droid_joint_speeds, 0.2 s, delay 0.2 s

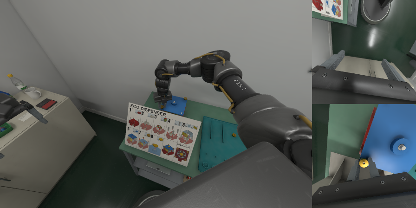R joints 89 27 -109 74 -71 5 -32, 598 -268 166, 0 0 -100, -17 -98 0, 25. L joints 139 38 -123 124 -70 31 -145, 430 280 439, 0 0 -100, -71 71 0, 110. Torso joints 898. Base. Camera 124 -30 754, 63 -26 -73, -38 -93 0

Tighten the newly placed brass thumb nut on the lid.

[0.01, -0.01, -0.05, 0.01, 0.05, 0.01, 2.13, 0.85, -0.01, 0.00, 0.00, 0.00, 0.01, -0.01, 0.01, 0.00, 0.005, 0.000, 0.000, 0.00]
